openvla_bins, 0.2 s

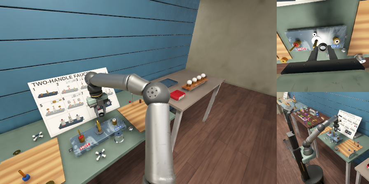R -230 132 674, 5 90 43, 78 -31 55, 34. Base. Camera 594, 0 -87 -49

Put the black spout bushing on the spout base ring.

118 133 109 129 127 127 1 128 128 128
